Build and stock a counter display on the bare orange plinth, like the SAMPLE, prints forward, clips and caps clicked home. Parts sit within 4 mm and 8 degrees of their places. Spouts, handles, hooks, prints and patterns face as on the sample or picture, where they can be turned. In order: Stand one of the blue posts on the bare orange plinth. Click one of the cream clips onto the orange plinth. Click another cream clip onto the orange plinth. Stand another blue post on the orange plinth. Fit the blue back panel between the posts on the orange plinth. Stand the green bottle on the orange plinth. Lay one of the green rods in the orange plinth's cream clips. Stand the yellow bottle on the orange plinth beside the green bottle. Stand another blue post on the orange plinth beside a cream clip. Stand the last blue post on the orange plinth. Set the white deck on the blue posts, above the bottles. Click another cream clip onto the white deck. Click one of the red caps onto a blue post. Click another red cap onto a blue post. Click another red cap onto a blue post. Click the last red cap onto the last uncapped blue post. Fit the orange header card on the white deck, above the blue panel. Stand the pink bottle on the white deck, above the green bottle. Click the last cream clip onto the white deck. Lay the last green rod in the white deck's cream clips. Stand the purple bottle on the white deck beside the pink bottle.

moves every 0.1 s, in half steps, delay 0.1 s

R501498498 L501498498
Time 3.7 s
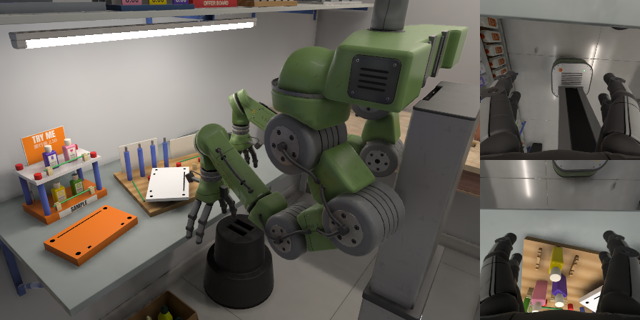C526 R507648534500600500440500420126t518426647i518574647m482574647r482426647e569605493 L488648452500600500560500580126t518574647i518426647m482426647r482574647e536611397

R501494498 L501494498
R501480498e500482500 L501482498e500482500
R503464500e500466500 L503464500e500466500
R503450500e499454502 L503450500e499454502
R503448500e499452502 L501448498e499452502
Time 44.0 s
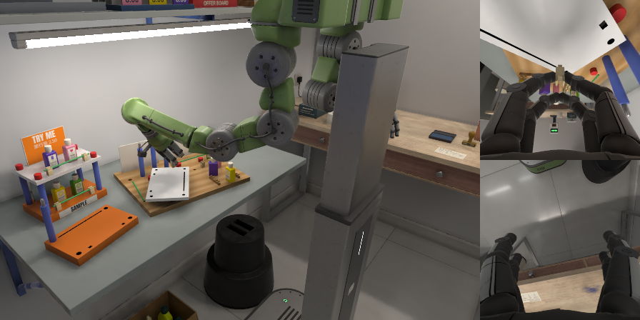C526 R664638621500600500440500580126t518426647i518574647m482574647r482426647e607592573 L445639532537583542427497569007t518511646i518488646m482494645r482504645e495600487

L446510379497486500500t500480490i500528485m500526484r500474484
L448512380497486500500t500480489i500529484m500527483r500473483
L449514378498484499500t500479489i500530483m500528482r500472482
L449516376498484499500t500478488i500531482m500529481r500471481
Re500502500 L450518377498486499500i500532481m500530481r500470480e458468456
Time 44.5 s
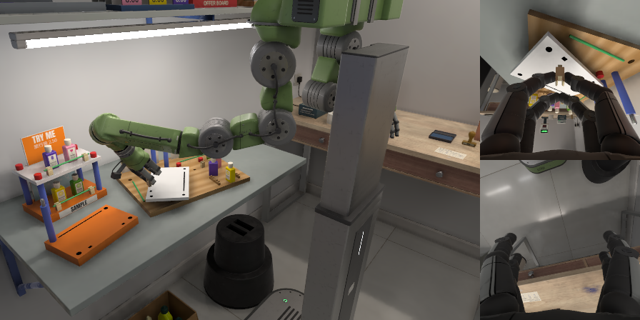C526 R664638621500600500440500580126t518426647i518574647m482574647r482426647e607592573 L430642501531583546418499557006t518511646i518488646m482495645r482504645e487593477

L452520381500486500500t500477487i500533480m500531480r500469479
L457522387500486500500t500476487i500534479m500532479r500468478
L467526407498488499500t500475486i500535478m500533478r500467477
L475526431498492499500
L486530459
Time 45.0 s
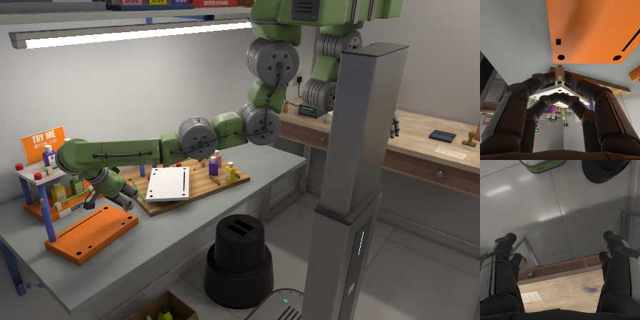C526 R664638621500600500440500580126t518426647i518574647m482574647r482426647e607592573 L420649475528582550412500548006t518510646i518488646m482495645r482504645e476589465

L496528482499498502500
L501518496499498502500t500478488i500533481m500530481r500469480
Lt500484492i500525487m500522487r500477487
Lt500489495i500517492m500515492r500484492
hold
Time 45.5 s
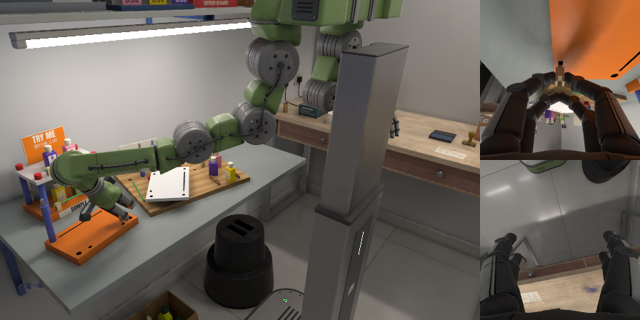C526 R664638621500600500440500580126t518426647i518574647m482574647r482426647e607592573 L419653472527582550412500547007t518511646i518488646m482494645r482505646e475591464

hold
Lm500516492
L502500501
hold
hold
L502498501
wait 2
L503506500
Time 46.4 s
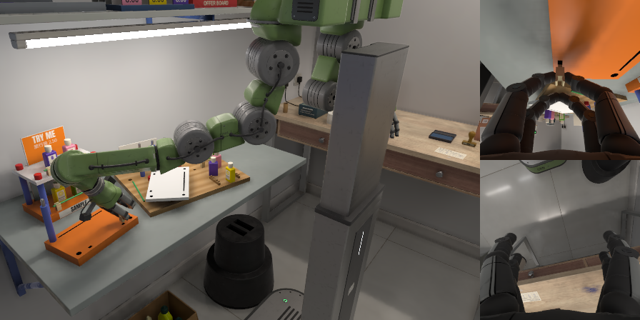C526 R664638621500600500440500580126t518426647i518574647m482574647r482426647e607592573 L419653473527582550412500547007t518511646i518488646m482494645r482505646e475591464

L503512500500498503500
L501516498
L501516498
hold
hold
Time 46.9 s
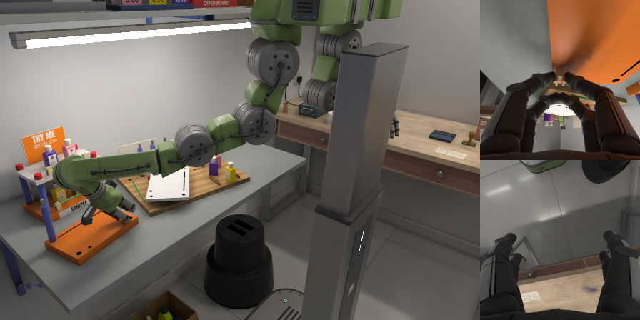C526 R664638621500600500440500580126t518426647i518574647m482574647r482426647e607592573 L419656473525582551411499546007t518511646i518488646m482494645r482505646e476593464

L503502500t500486494i500521490m500520490r500480489
Lt500487494i500520491m500518491r500482490
Lt500483492i500525487m500523487r500477486
L503506500t501481490i500528485m500527484r500474484
L504508501500500497500t501478488i500531482m500530481r500471481
L506510499t501476487i500534479m500533478r500468478
L506512499t500475486i500536478m500534477r500466476
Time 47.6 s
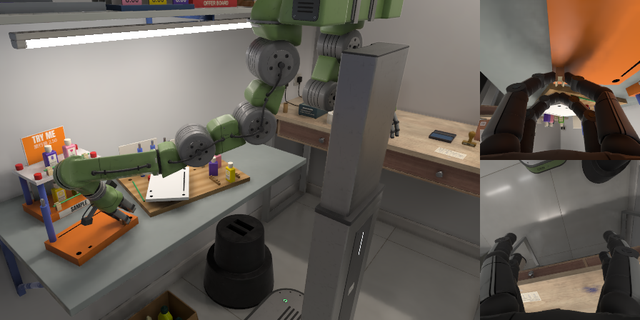C526 R664638621500600500440500580126t518426647i518574647m482574647r482426647e607592573 L419656473526583550411499546006t518511646i518488645m482495645r482504645e476593464

L506512499i500535478
Lm500533477
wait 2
L504504501
L502500501501500498500
hold
L503500500
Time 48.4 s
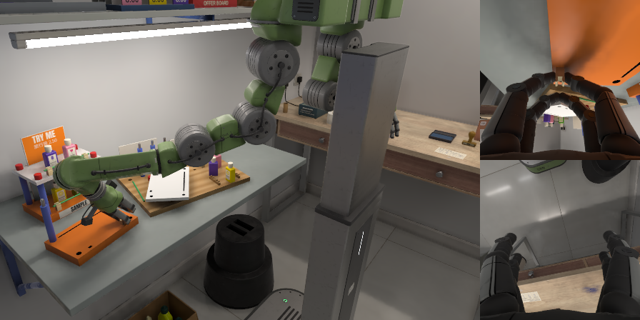C526 R664638621500600500440500580126t518426647i518574647m482574647r482426647e607592573 L419656473526583550411499546006t518510646i518488645m482495645r482504645e476594464

hold
L503500500500500500500
hold
Lt500481490i500528485m500526484r500474483
Lt500493497i500510496m500510495r500490495
Lt500501500i500499500m500499500r500501500
Lt500501500i500499500m500499500r500501500
Lt500501500i500498500m500499500r500501500
Lt500502500i500498500m500498500r500501500
Lt500505500i500494500m500493500r500507500
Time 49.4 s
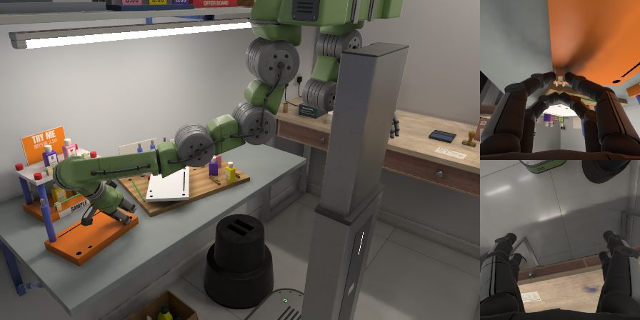C526 R664638621500600500440500580126t518426647i518574647m482574647r482426647e607592573 L419656473526583550411499546011t518513646i518486646m482492646r482507646e476594464

L500500500t500507500i500493500m500491500r500510500
Lt500505500i500496500m500491500r500510500
Lt500501501i500499501m500494501
Lt500499501i500501501
Lt500499500
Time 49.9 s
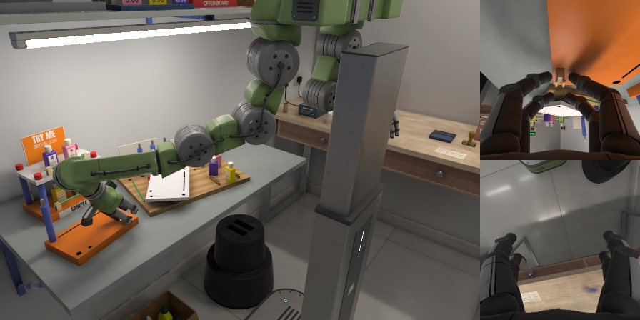C526 R664638621500600500440500580126t518426647i518574647m482574647r482426647e607592573 L419657473526582550411499546023t518519647i518480646m482483646r482517646e476594464

hold
hold
L503476500t500503500i500497500m500497500r500504501
L502456501
L504452508497494498500m500497500
L510460520493486492500i500499500r500501500
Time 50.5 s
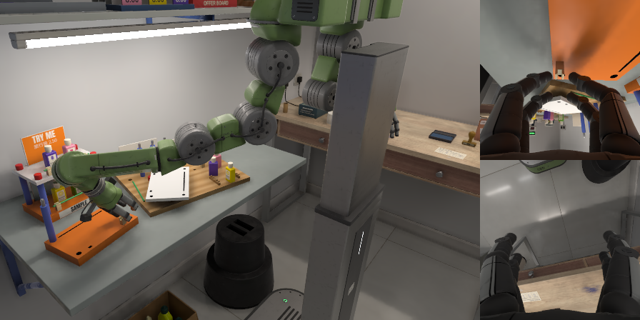C526 R664638621500600500440500580126t518426647i518574647m482574647r482426647e607592573 L419651473525583550411499546026t518521647i518479647m482480647r482521647e477591465

L517470543485470486500
L525480567475454481500
L531490591468436476500e558536552
L535498612466422472500e559540555
L538502625465412471500
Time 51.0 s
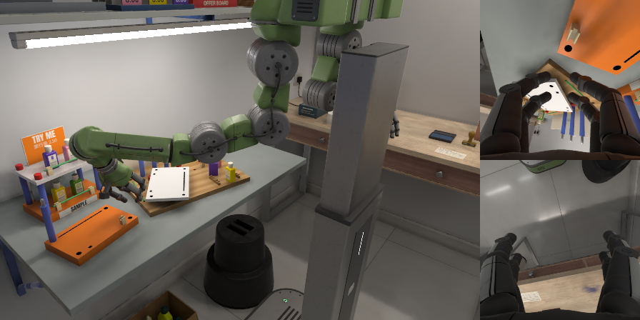C526 R664638621500600500440500580126t518426647i518574647m482574647r482426647e607593573 L425646490520589541402520504027t518522647i518478647m482479647r482521647e490598476

L540500629466408472500
L545500629469406474500
L546502628473404477500
L551502624473404479500
L559502620473404482500
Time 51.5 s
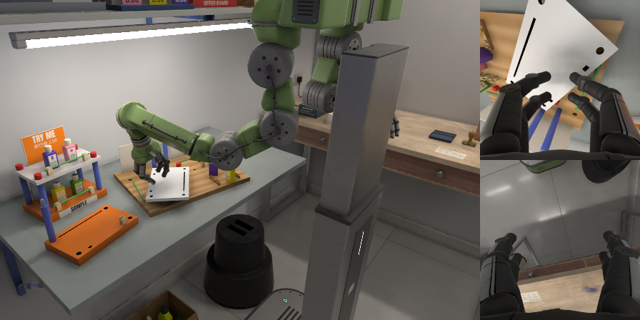C526 R664638621500600500440500580126t518426647i518574647m482574647r482426647e607593573 L436646524512596526441528424027t518522647i518478647m482479647r482521647e500609488

L568502619475402486500
L571504614477404490500e521510541
L575506612478406496500e519498545
L579508608477410497500
L570510593482420501500
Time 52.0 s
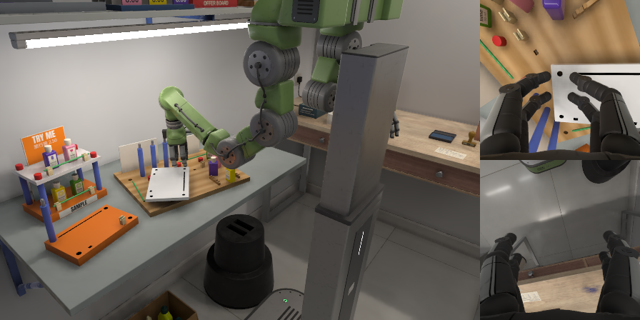C526 R664638622500600500440500580126t518426647i518574647m482574647r482426647e607593573 L455648555504599509523508403027t518522647i518478647m482479647r482521647e505612501

L553514573486436502500
L533520545492460501500
L517522521497480500500
L506516505500492500500
hold
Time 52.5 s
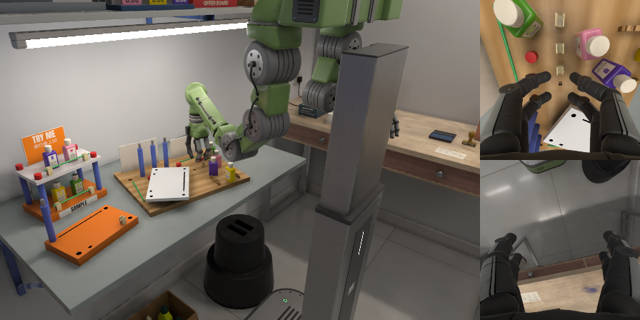C526 R664639622500600500440500580126t518426647i518574647m482574647r482426647e607593573 L465653569500600500560500420027t518522647i518478647m482479647r482521647e506613508

hold
hold
hold
hold
L498498496
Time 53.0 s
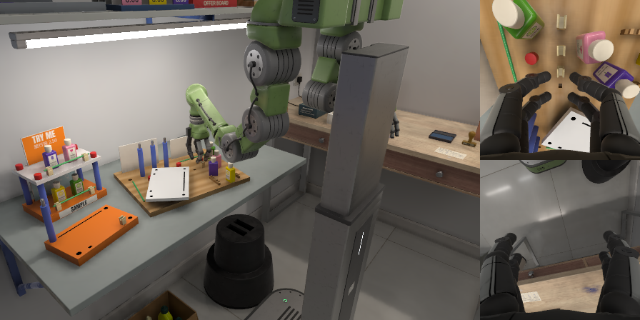C526 R664639622500600500440500580126t518426647i518574647m482574647r482426647e607593573 L465653569500600500561500421027t518522647i518478647m482479647r482521647e506613508

L498498493
hold
hold
hold
L501514498500498500500t500497500i500503500m500502500r500498500
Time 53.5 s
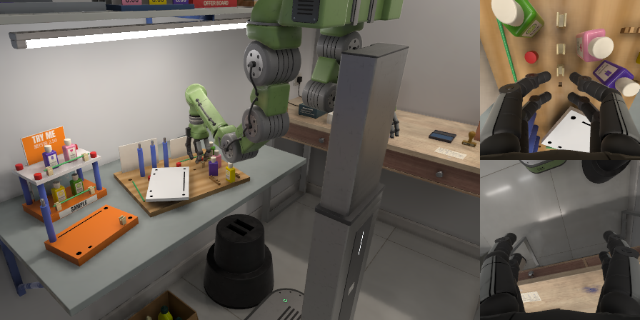C526 R664638622500600500440500580126t518426647i518574647m482574647r482426647e607593573 L465653569500600500561500421027t518522647i518478647m482479647r482521647e506613508

L502530497t500496499i500505499m500506499r500495499
L502534497500498500500t500498500i500502500m500502500r500498500
L501532496
L500520497
hold
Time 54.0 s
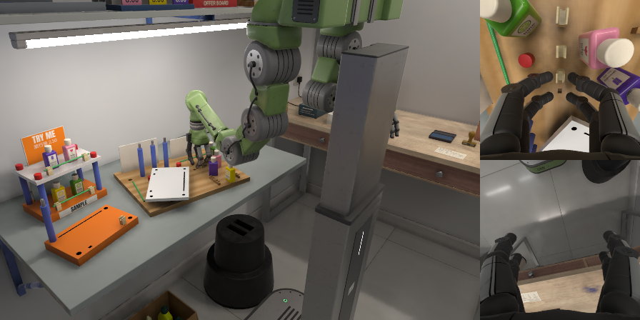C526 R664638622500600500440500580126t518426647i518574647m482574647r482426647e607593573 L465660569500600499562499421022t518519647i518481647m482481647r482518647e507616507

hold
hold
Lt500495500i500505500m500505500r500495500
hold
Lt500495500i500505500m500505500r500495500
Lt500495500i500505500m500506500r500495500
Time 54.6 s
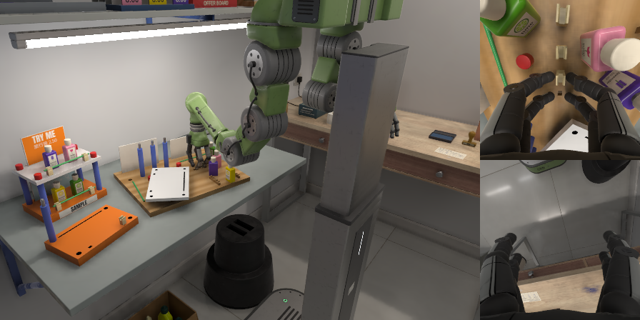C526 R664638622500600500440500580126t518426647i518574647m482574647r482426647e607593573 L465660569500600500562500421013t518514647i518485647m482485647r482514647e507616507

Lt500495500i500505500m500505500r500495500
Lt500499500i500501500m500506500r500495500
Lm500506500r500494500
Lm500506500r500494500
Lt500494498i500508497m500506497r500494497
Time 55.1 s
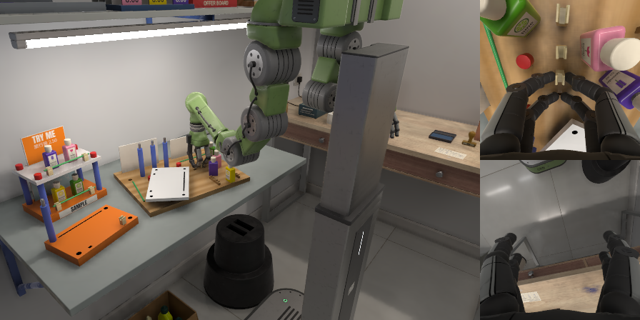C526 R664639622500600500440500580126t518426647i518574647m482574647r482426647e607593573 L465660569500600500562500421011t518513647i518486647m482493647r482507647e507616507

Lt500484493i500523490m500519489r500481489
Lt500475487i500534480m500530479r500470479
Lt500473484i500538476m500533476r500467476
hold
Lr500468478
Lt500474485m500532478
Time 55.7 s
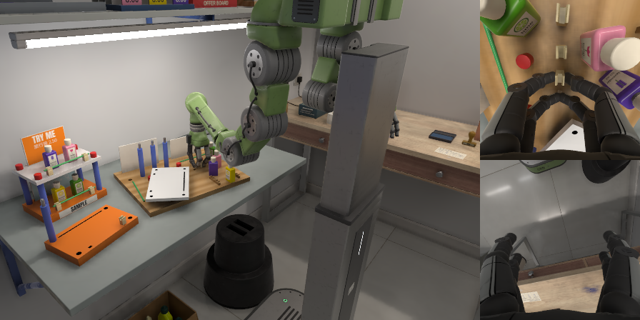C526 R664638622500600500440500580126t518426647i518574647m482574647r482426647e607593573 L465660569500600500562500421006t518510646i518488646m482495645r482505645e507616507

hold
hold
L498480496
L498462493
L489456482498498499500
L478456466498496499500
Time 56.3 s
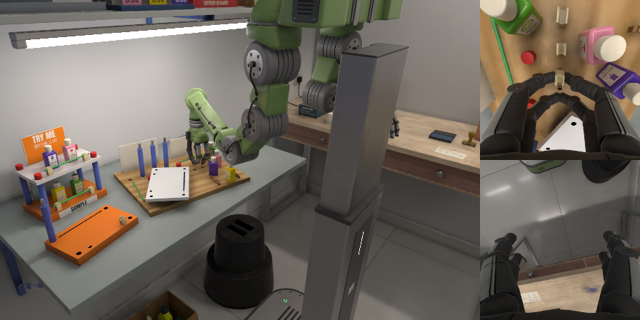C526 R664639622500600500440500580126t518426647i518574647m482574647r482426647e607593573 L464654567500600499562499422006t518510646i518488646m482495645r482505645e506614507

L458454443498494499500
L443458419498492496500
L434466405496492495500
L430474397496490495500
L431482392495490496500
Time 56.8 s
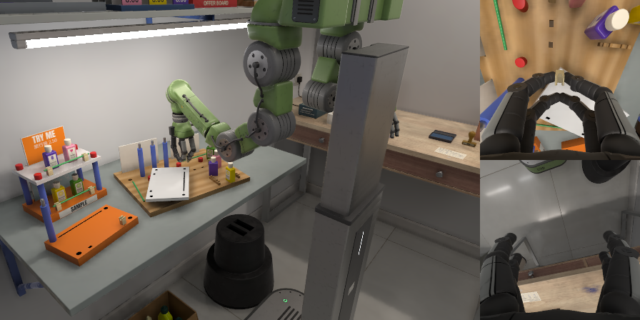C526 R664638621500600500440500580126t518426647i518574647m482574647r482426647e607593573 L449644547504600498568496426006t518510646i518488646m482495645r482505645e502607500

L433486389497490498500
L436492386498490499500
L437498384498490499500
L439502386498490499500
L441506385498490499500
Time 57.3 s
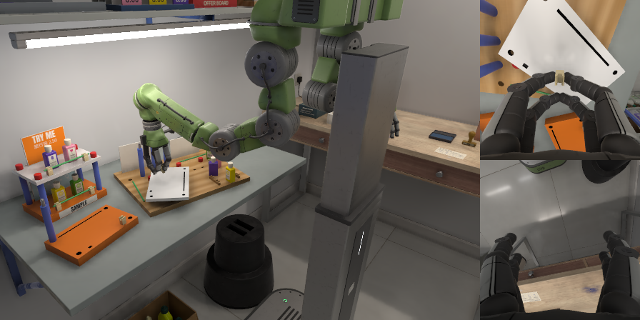C526 R664638622500600500440500580126t518426647i518574647m482574647r482426647e607593573 L432643517506600498574494433006t518510646i518488646m482495645r482505645e496603491

L446508383499490502500
L447508382500490503500
L450506381500490503500
L452506381499490504500
L454508382499490504500
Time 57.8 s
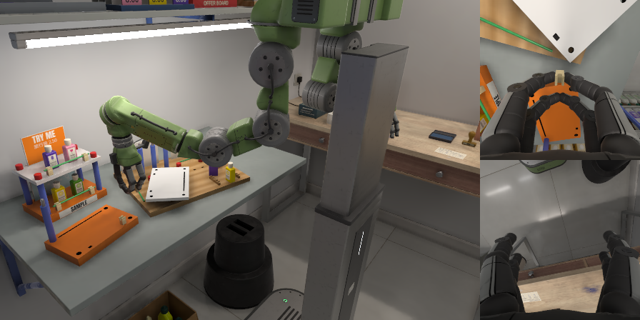C526 R664638621500600500440500580126t518426647i518574647m482574647r482426647e607593573 L418645486506600500580495440006t518510646i518488646m482495645r482505645e488604482

L454510379499488504500
L455510378499488504500
L458512380498490506500
L460514384498490506500
L462518388499490504500
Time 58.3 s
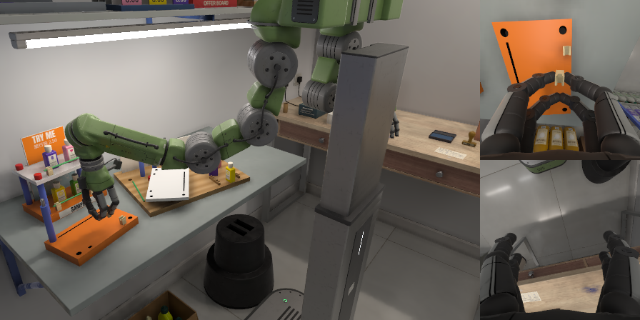C526 R664638621500600500440500580126t518426647i518574647m482574647r482426647e607593573 L406648454503600500586498449006t518510646i518488646m482495645r482505645e478602470

L470518407499492504500
L478520433499494504500
L488524463
L495524486
L501516498
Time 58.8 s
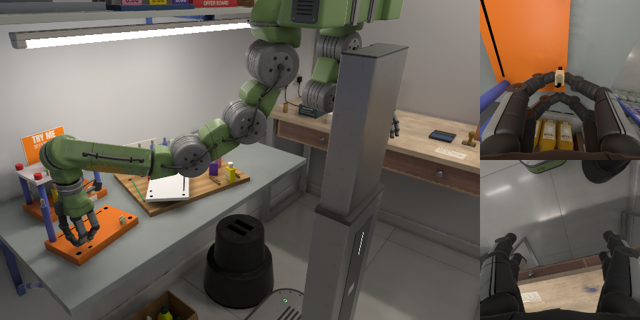C526 R664638621500600500440500580126t518426647i518574647m482574647r482426647e607593573 L401654438501600500588499453006t518510646i518488646m482495645r482505645e473601462

hold
L502500501
hold
L502500501499500502500
L504504501496498505500
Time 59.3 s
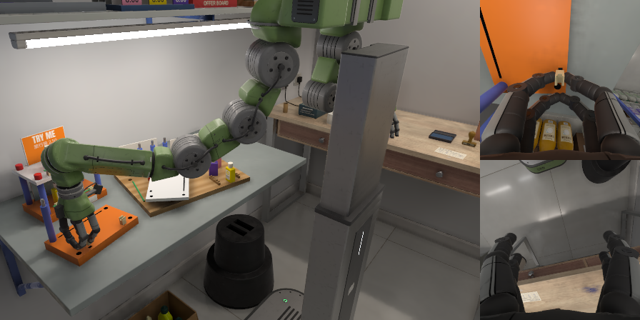C526 R664638621500600500440500580126t518426647i518574647m482574647r482426647e607593573 L401655439500600500588500452006t518510646i518488646m482495645r482505645e474601463

L506508502495496506500
L506508502
L503510500499498502500
L501512498
L500512500
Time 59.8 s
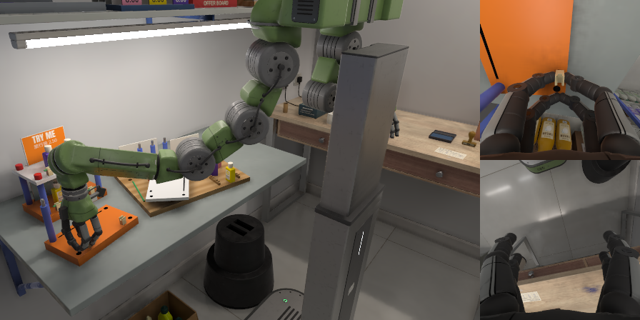C526 R664638621500600500440500580126t518426647i518574647m482574647r482426647e607593573 L402658439497600497589501454006t518510646i518488646m482495645r482505645e476604464

hold
hold
L504506501
L504510501
L504512501501500498500t501475486
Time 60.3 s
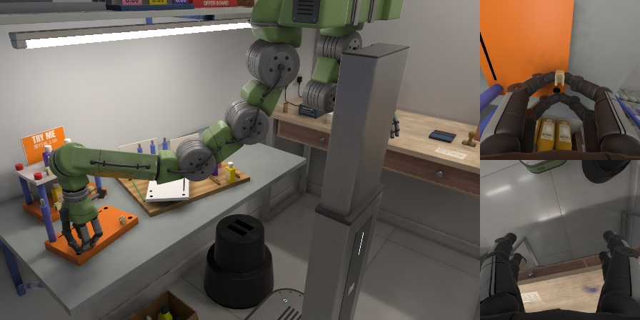C526 R664638621500600500440500580126t518426647i518574647m482574647r482426647e607593573 L402659439497600497589501454006t518510646i518488646m482495645r482505645e476604464

L506514502
hold
L506512502
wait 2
L503506502
L502500501500500500500
hold
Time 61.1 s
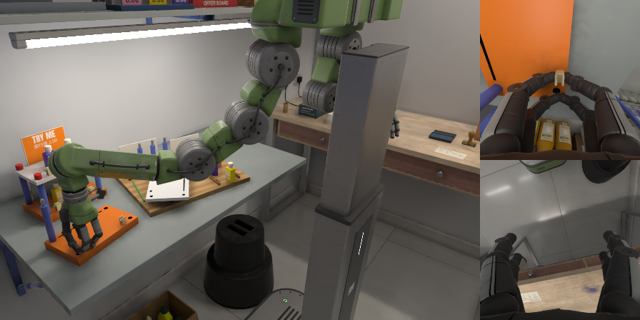C526 R664638621500600500440500580126t518426647i518574647m482574647r482426647e607593573 L402659439497600498589501454006t519510646i518488646m482495645r482505645e476604464

hold
L502500501
hold
Lt500481490i500530483m500525484r500475484
Lt500493497i500511496m500509496r500491496
Lt500501500i500499500m500499500r500501500
Lt500501500m500499500r500501500
Lt500501500i500498500m500499500r500501500
Lt500502500i500498500m500499500r500501500
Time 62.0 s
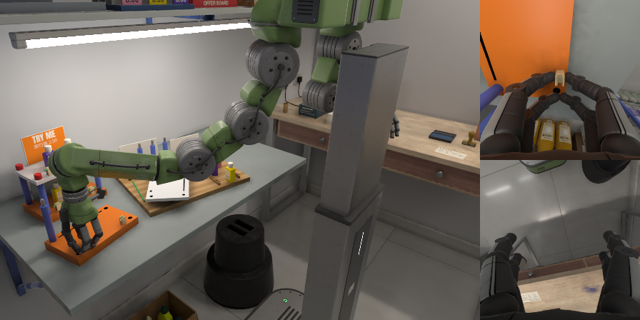C526 R664638621500600500440500580126t518426647i518574647m482574647r482426647e607593573 L402659439497600498589501454011t518513646i518486647m482493646r482507646e476604464

Lt500505500i500495500m500493500r500507500
Lt500507500i500494500m500490501r500509501
Lt500505500i500497500r500509501
Lt500501500m500494501r500506501
Lm500497500
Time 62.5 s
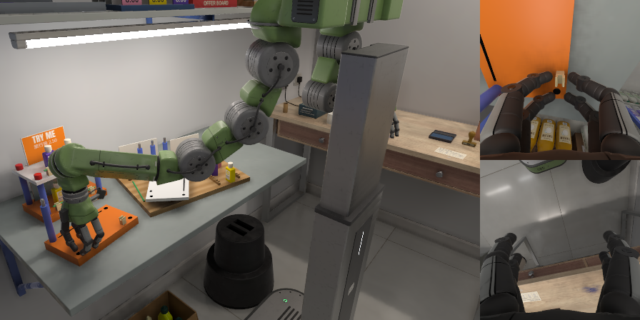C526 R664638621500600500440500580126t518426647i518574647m482574647r482426647e607593573 L402659439497600498589501454022t518519646i518481647m482484646r482516646e476604464

Lt500499500m500498500r500502500
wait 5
L504498501
hold
hold
hold
L500478500t500506500i500495500m500494500r500506500
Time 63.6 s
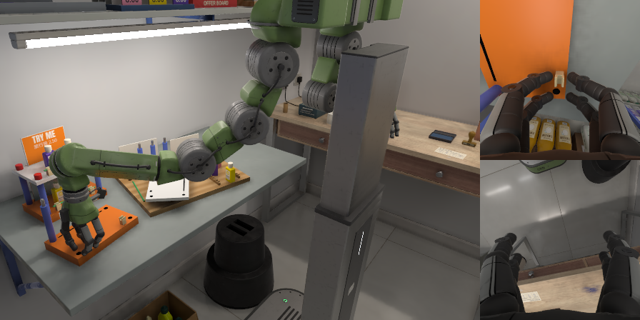C526 R664638621500600500440500580126t518426647i518574647m482574647r482426647e607593573 L402659439497600498589501454021t518518646i518481647m482482646r482518646e476604464

L502454501
L503444510i500495500
L505448526
L506450555500498500500
L509454584501498498500
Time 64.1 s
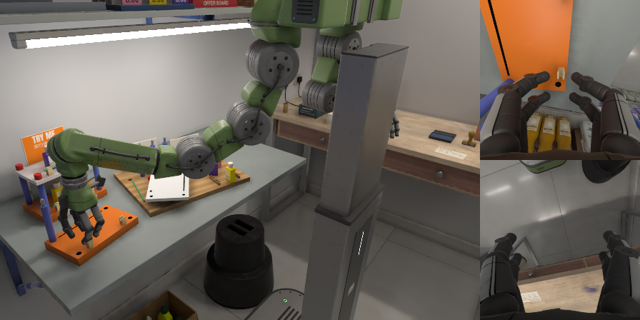C526 R664638621500600500440500580126t518426647i518574647m482574647r482426647e607593573 L402647443497600498589502455032t518524646i518476647m482476647r482524646e476602466

L509456610501498498500
L512460627501498498500
L512466632501496498500
L511466634502496497500
L512468632
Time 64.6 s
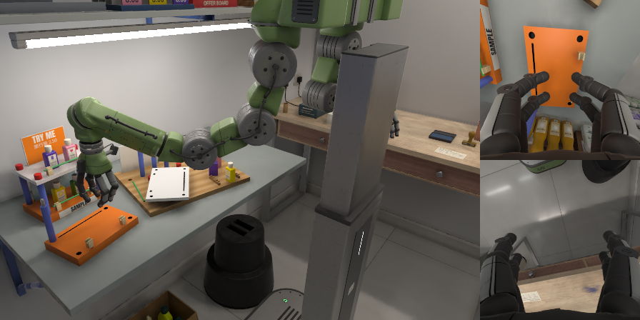C526 R664638621500600500440500580126t518426647i518574647m482574647r482426647e607593573 L405637474497600498590501457032t518524646i518476647m482476647r482524646e478600479

L512470632501498498500
L512470632501496498500
L512470632503496500500
L512472632503496500500
L514476631
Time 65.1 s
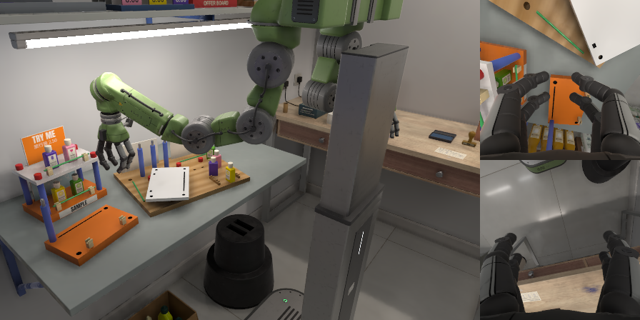C526 R664638621500600500440500580126t518426647i518574647m482574647r482426647e607593573 L408629510499600498592501460032t518524646i518476647m482476647r482524646e477594494

L513478628504498498500
L512482622504496498500
L509490600
L507502573
L504518541
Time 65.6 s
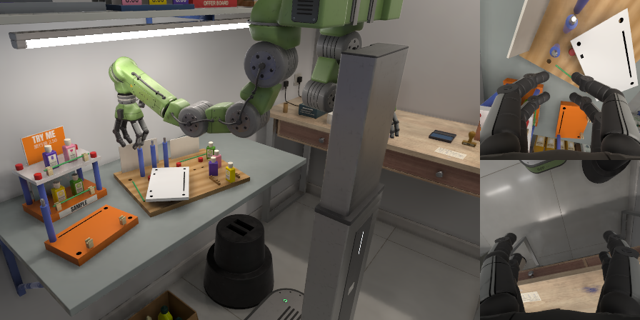C526 R664638622500600500440500580126t518426647i518574647m482574647r482426647e607593573 L410625542500600499593500462032t518524646i518476647m482476647r482524646e473590509

L504532515
L502544501
L500548497
L500530497
hold
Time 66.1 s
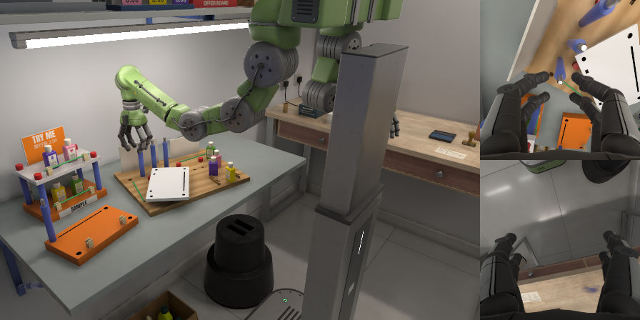C526 R664638621500600500440500580126t518426647i518574647m482574647r482426647e607593573 L411635546500600500593500462032t518524646i518476647m482476647r482524646e474597509

L502500497
hold
hold
hold
hold
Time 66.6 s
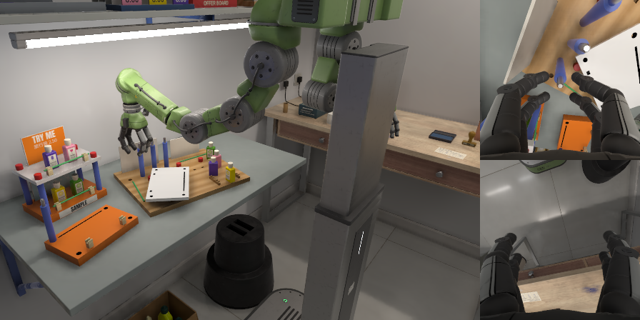C526 R664638621500600500440500580126t518426647i518574647m482574647r482426647e607593573 L411635546500600500593500462032t518524646i518476647m482476647r482524646e474597509

L501498496
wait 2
L500500497
hold
L500510497t500499500i500503500m500502500r500498500
L501528498500498500500t500494498i500510497m500509497r500491497
L501546498t500499499i500503499m500502499r500498499
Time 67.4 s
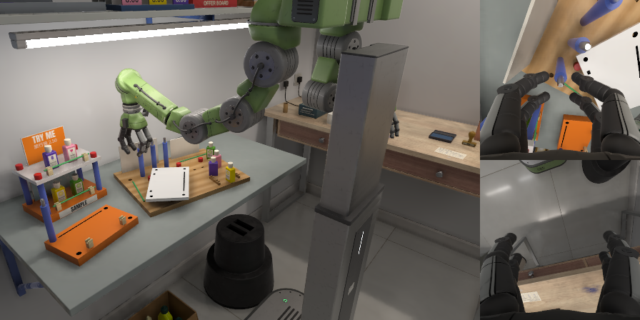C526 R664638622500600500440500580126t518426647i518574647m482574647r482426647e607593573 L411637546500600500593500462031t518524646i518477647m482477646r482523646e474598509

L501558498t500493498i500510497m500510497r500491497
L501560498t500501502i500496502m500497502r500503502
L502554497t500498500i500503500m500503500r500497500
L501538498t500503502i500494502m500495502r500505502
Lr500503501
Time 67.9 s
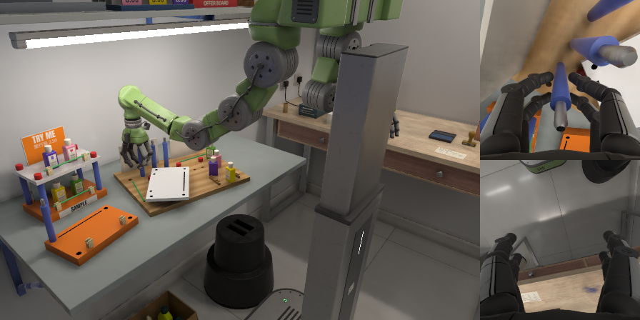C526 R664638622500600500440500580126t518426647i518574647m482574647r482426647e607593573 L411652546500600500593500463022t518520646i518482646m482482646r482518646e476603508

Lt500502501
L501498496t500501500i500498500
hold
Lt500494500i500505500m500505500r500495500
Lt500495500i500510500m500510500r500490500
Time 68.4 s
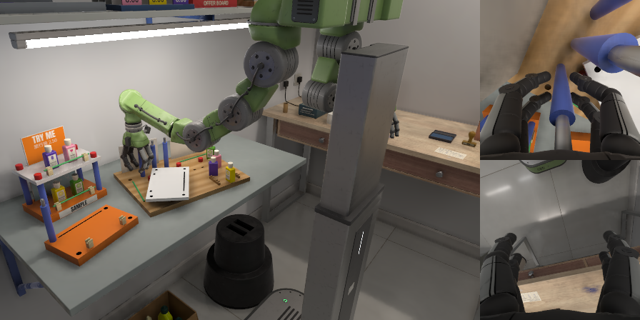C526 R664638622500600500440500580126t518426647i518574647m482574647r482426647e607593573 L411653546500600500593500463027t518522647i518478647m482479647r482521647e477603508

Lt500495500i500507500m500505500r500495500
Lt500494500i500505500m500505500r500495500
Lt500495498i500506498m500506498r500494498
Lt500485493i500521490m500520491r500480491
Lt500478488i500534481m500530483r500470483
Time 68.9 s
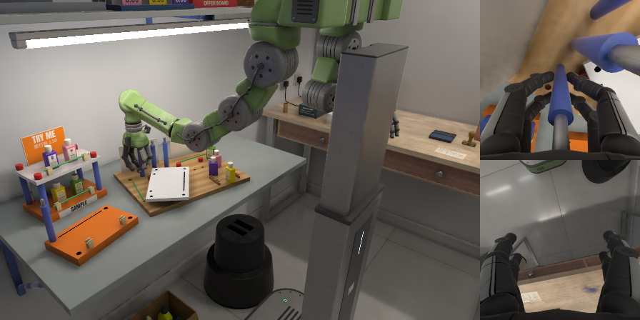C526 R664638622500600500440500580126t518426647i518574647m482574647r482426647e607593573 L411653546500600500593500463015t518515647i518484647m482488646r482512646e477603508

Li500532482m500525485
Lt500479490m500521488r500479488
Li500531484m500520489r500480489
Lt500480491i500530484
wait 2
L501476498t500481491i500529485m500518490r500481490
L501454496i500528485r500482490
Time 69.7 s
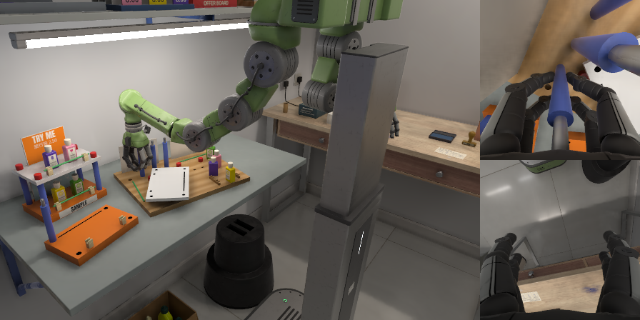C526 R664638622500600500440500580126t518426647i518574647m482574647r482426647e607593573 L411651546500600500593500463012t519514646i518486646m482495643r482505643e476603508

L498446486t500482492i500528486
L495446474m500517491r500483491
L487446448500502500500i500527486
L479448421500504500500
L474458395498506499500
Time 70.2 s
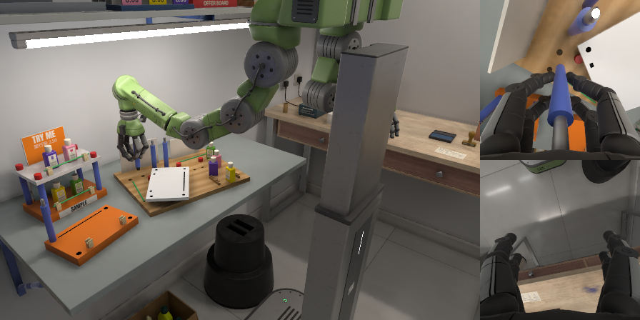C526 R664638622500600500440500580126t518426647i518574647m482574647r482426647e607593573 L408637535499600500592501462012t519514646i518486646m482495643r482505643e474599504

L471468380498508499500
L468480373500508497500
L467492372498506499500
L467510375500506500500
L473526384500506500500
